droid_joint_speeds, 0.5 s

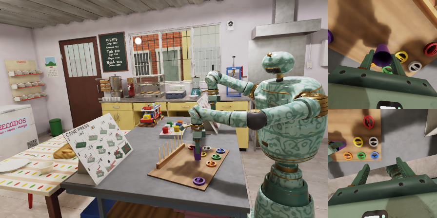R joints 126 26 -101 101 148 -106 131, 450 -89 1100, -1 0 -100, -42 -91 0, 76. L joints 92 11 -82 58 117 -111 68, 604 78 944, 1 -1 -100, -26 -97 1, 46. Torso joints 302. Base. Camera 871 1087 1413, -9 -97 -21, -99 11 -7

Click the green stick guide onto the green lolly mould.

[-0.38, -0.42, -0.07, -0.28, -0.45, 0.31, 0.00, 0.31, 0.06, 0.58, 0.06, 0.41, 0.17, -0.16, -0.09, 0.62, 0.000, 0.000, 0.000, 0.000]
